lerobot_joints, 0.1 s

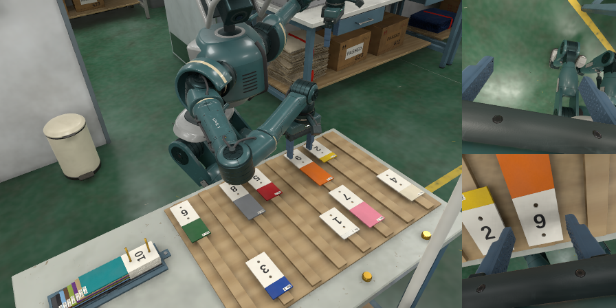R joints 80 46 -74 128 -90 101 -68, 342 -149 853, 0 0 -100, -51 -86 0, 66. L joints 170 83 -133 125 -61 115 -135, 273 359 1014, 0 1 -100, 1 -100 -1, 110. Torso joints 263. Base. Camera 609 -1002 1570, -40 66 -63, 88 48 -6
{"right_j1.pos": 79.9, "right_j2.pos": 45.8, "right_j3.pos": -74.0, "right_j4.pos": 128.0, "right_j5.pos": -90.2, "right_j6.pos": 101.0, "right_j7.pos": -68.3, "right_grip.pos": 60, "left_j1.pos": 170.5, "left_j2.pos": 83.3, "left_j3.pos": -133.1, "left_j4.pos": 125.3, "left_j5.pos": -61.3, "left_j6.pos": 115.3, "left_j7.pos": -134.5, "left_grip.pos": 100, "t1.pos": 262.5, "forward.pos": 0.0, "left.pos": 0.0, "turn_left.pos": 0.0}

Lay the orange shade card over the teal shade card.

{"right_j1.pos": 79.7, "right_j2.pos": 46.1, "right_j3.pos": -73.9, "right_j4.pos": 128.1, "right_j5.pos": -90.2, "right_j6.pos": 100.7, "right_j7.pos": -68.7, "right_grip.pos": 60, "left_j1.pos": 170.5, "left_j2.pos": 83.3, "left_j3.pos": -133.1, "left_j4.pos": 125.2, "left_j5.pos": -61.3, "left_j6.pos": 115.3, "left_j7.pos": -134.5, "left_grip.pos": 100, "t1.pos": 262.6, "forward.pos": 0.0, "left.pos": 0.0, "turn_left.pos": 0.0}
